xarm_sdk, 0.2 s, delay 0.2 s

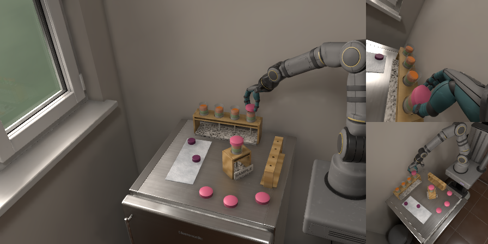R 449 -265 165, 10 11 -99, 75 -66 0, 42, tips 13 9 105, 18 63 105, 3 64 105. Base. Camera 177 933 906, 37 -75 -55, -92 -39 -8
arm.set_servo_cartesian([448.5, -265.0, 164.9, 179.8, -8.6, 48.8])
arm.set_gripper_position(440)
arm.move_thumb(12.6, 9.3, 104.5)
arm.move_index(17.6, 63.1, 105.4)
arm.move_middle(3.0, 64.2, 105.4)
base.move(0.0, 0.0, 0.0)

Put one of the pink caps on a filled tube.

arm.set_servo_cartesian([450.5, -262.2, 156.9, 179.8, -1.7, 48.9])
arm.set_gripper_position(287)
arm.move_thumb(13.8, 32.6, 100.6)
arm.move_index(17.0, 48.7, 102.4)
arm.move_middle(3.6, 54.7, 103.5)
base.move(0.0, -0.3, 0.0)
